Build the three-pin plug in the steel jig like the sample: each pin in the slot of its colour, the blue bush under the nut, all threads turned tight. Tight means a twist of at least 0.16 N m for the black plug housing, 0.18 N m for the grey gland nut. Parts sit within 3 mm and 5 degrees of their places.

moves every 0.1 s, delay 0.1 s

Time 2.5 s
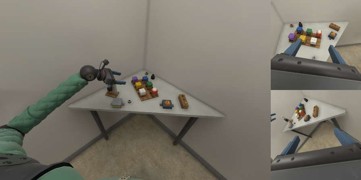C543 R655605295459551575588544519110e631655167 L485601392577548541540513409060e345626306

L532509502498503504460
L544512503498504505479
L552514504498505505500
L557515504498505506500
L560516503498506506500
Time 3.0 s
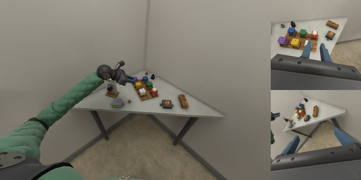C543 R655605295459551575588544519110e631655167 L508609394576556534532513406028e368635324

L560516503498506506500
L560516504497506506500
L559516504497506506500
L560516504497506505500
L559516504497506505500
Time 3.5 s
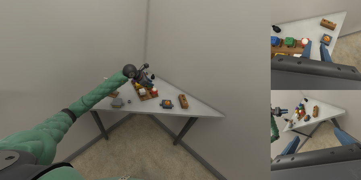C543 R654605295459551575588544519110e630655167 L542618397572566522519511403028e398639342

L558515505498507505500
L559515504498507505500e560498521
L558515504497506504500e561497518
L560516504497507504500e561495516
L559517505497507504500e560492514
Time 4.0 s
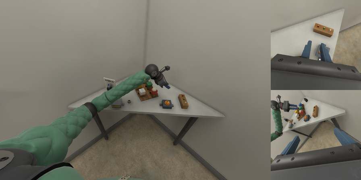C543 R654605295459551575588544519110e630655167 L574628399568573509506507400028e429637352

L557518505497506504500e559490511
L556520504497506504500e559490508
L551523504497506503500e555492504
L543526504498505502500e548494500
L529528502499503502500e534499496
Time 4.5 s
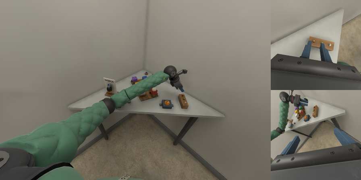C543 R653605295459551575588544519110e629655166 L603641401562578497493501400028e457633355

L517527501499502501500
L506521501
L500514500
L498506499
hold
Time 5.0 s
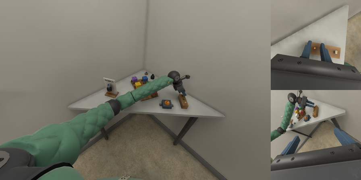C543 R653605295459551575588544519110e629655166 L608651402562579495492500400028e462635353

L499499500
hold
hold
hold
L498497499
L497496499
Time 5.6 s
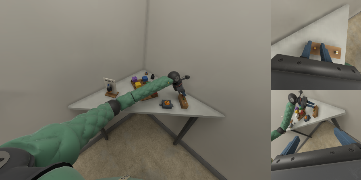C543 R653605295459551575588544519110e629655167 L608651402562579495492500400028e462635353

hold
L498497499
hold
hold
L499503499
L499507499
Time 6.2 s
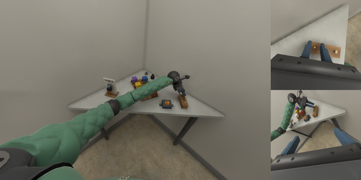C543 R653605295459551575588544519110e629655167 L608651402562579495492500400028e461635353

L499509499
L499507500500500500472
L499504500
hold
hold
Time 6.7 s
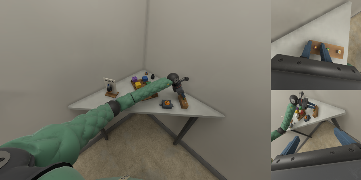C543 R653605295459551575588544519110e629655166 L608655402561579495492500400015e461636353

hold
hold
L499497499
L499493499
L499487499
L498478499
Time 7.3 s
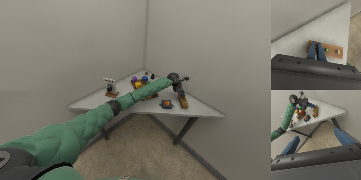C543 R653605295459551575588544519110e629655166 L608653402561579495492500400007e461635353

L498471499500499500500
L493470497499495502500
L487474495498488505500e500495504
L479480492497478508500e496500501
L473487488497471510500e493503499
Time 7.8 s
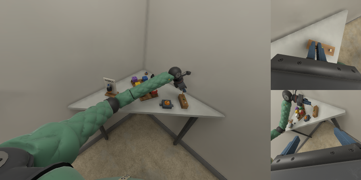C543 R653605295459551575588544519110e629655166 L603640400556583503510497401007e459632356

L468491486498466510500e492505497
L467494487499464508500e495508494
L466496487500463506500e496512491
L467497487502463504500e493504497
L468497487504464502500e486488510
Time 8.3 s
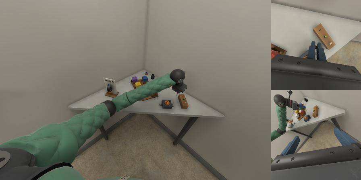C543 R653605295459551575588544519110e629655167 L586637394533589533570501428007e453636354

L467498487506464500500e481477519
L466500488508464497500e480473521
L468502488509466495500e484473519
L474508489508472495500e489476515
L481514492507481496500e493480512
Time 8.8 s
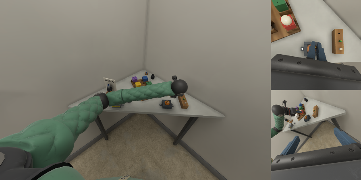C543 R654605295459551575588544519110e629656167 L569639387508580560599501486007e443624363

L489515495504489498500e496485509
L495512498e499490506
L498507499
hold
hold
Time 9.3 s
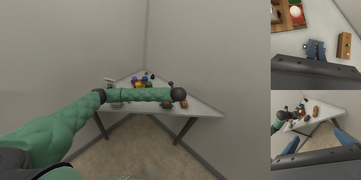C543 R654605295459551575588544519110e629655167 L567644387505578562600500492007e440619365

hold
L500499499
L500501499e503493504
L500503499e502489506
L499504499e502489506
L498504499e502490505
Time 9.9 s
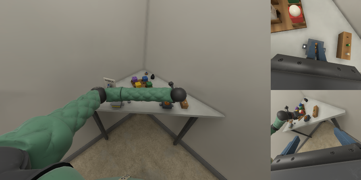C543 R654605295459551575588544519110e629655167 L568646386505578562600500492007e440616367

L499503500e502489506
L499504499e502490505
L499504499e502490505
L499503499e502489505
L499503499e503490505
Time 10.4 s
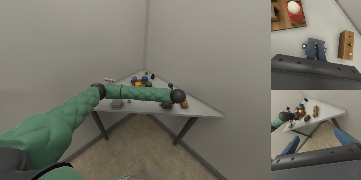C543 R654605295459551575588544519110e629655167 L568649386505578562600500492007e440610370

L499503499e503489505
L498504499e503491504
L498504499e503490504
L499504499e504489505
L500503499e505489505
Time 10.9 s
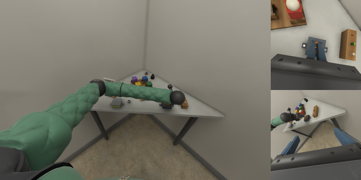C543 R654605295459551575588544519110e629656167 L567651386505578562600500492007e440604373

L499504499e505490504
L499503500e504492503
L499504500
L498503499
L498502499
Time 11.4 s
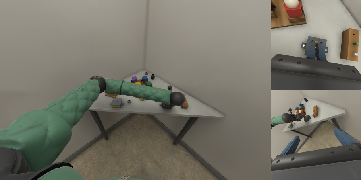C543 R654605295459551575588544519110e629655167 L568654386505578562600500492007e441601374

hold
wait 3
L499499499500500500513
hold
hold
hold
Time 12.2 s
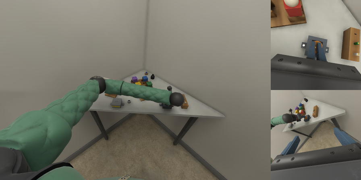C543 R654605295459551575588544519110e629655167 L567655386505578562600500492017e441601374

L499498499
L499493499
L500487499500500500508
L507479499
L518475499e524476508
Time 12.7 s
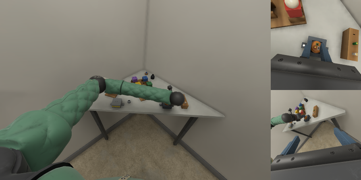C543 R654605295459551575588544519110e629655167 L568652386505578562600500492028e442599375

L536478499e542469509
L552485498e556480503
L559493496e561495495
L558497497
L547505498
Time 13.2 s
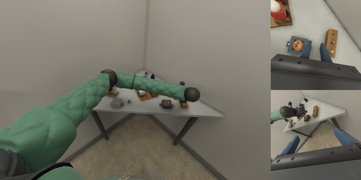C543 R654605295459551575588544519110e629655167 L592644386505579562600501492028e469590375

L532512498
L516514498
L503511499
L498505500
hold
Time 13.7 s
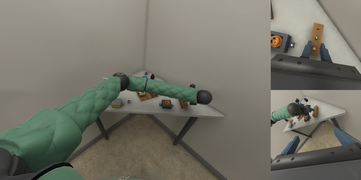C543 R653605295459551575588544519110e629655167 L604650385505578562600500492028e477594372

L499499499
hold
hold
hold
L499503499
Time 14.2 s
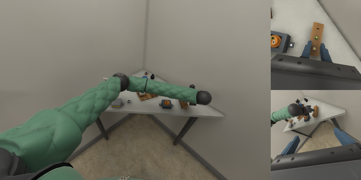C543 R653605295459551575588544519110e629655167 L604651385505578562600500492028e477594372

L499507499
L499509499
L499508499500500500472
hold
hold
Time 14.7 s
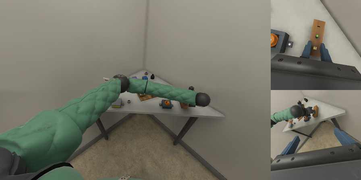C543 R653605295459551575588544519110e629655167 L604655385505579562600500492015e477596371

hold
hold
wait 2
L499494499
L499487499
L498479499
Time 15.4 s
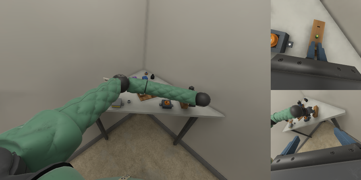C543 R653605295459551575588544519110e629655167 L604653385505579562600500492009e477595371

L497472499500501500500
L495471499498506501500
L490474499496512502500
L483481499492522504500
L477488499490530505500
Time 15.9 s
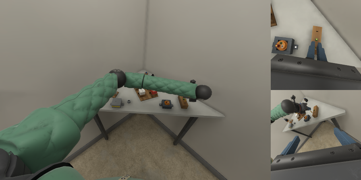C543 R653605295459551575588544519110e629655167 L600640385513582555596503473009e468587376

L475492499491533504500e454484511
L474495498493535502500
L475495498494536500500
L475496498496536498500
L475497498498536496500
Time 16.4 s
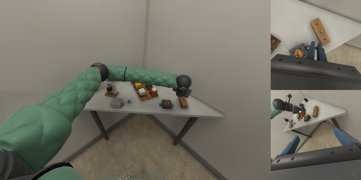C543 R653605295459551575588544519110e629655166 L588638384538588528560500420009e441580380

L475498498499536494500
L474499498501536492500
L475502498503534490500e458506493
L479508498503527490500e469508493
L484512499503520492500e479513493
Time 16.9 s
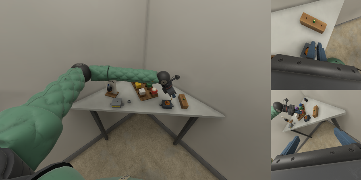C543 R654605294459551575588544519110e630655166 L576639384559581500503499400009e418582377

L492513499502510495500e491513495
L497511499e500511497
L499506499500501500500
hold
L499498499
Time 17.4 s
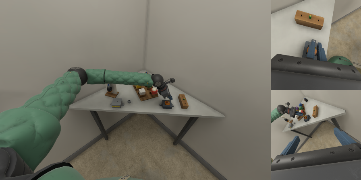C543 R654605294459551575588544519110e629655166 L574644384562578496493500400009e414586376

hold
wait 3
L500499498
hold
hold
hold
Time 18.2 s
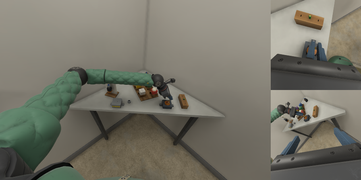C543 R654605294459551575588544519110e629655166 L574644383562578496493500400009e415586376

L498499500
L498502500
L498504500
L499504500
L499504499
L499504499
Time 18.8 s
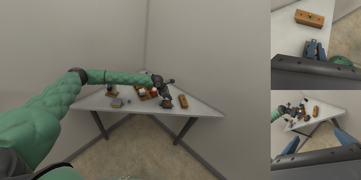C543 R654605294459551575588544519110e629655166 L574646384562578496493500400009e415587375

L499504499
L499503499
L499503499
L499504500
L499504500
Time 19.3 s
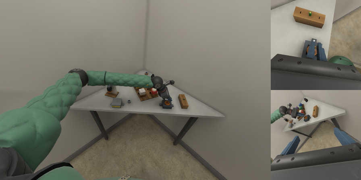C543 R654605294459551575588544519110e629655166 L574649384562578496493500400009e415589375

L499503499
L498503499
L498504499
L499504499
L499504499
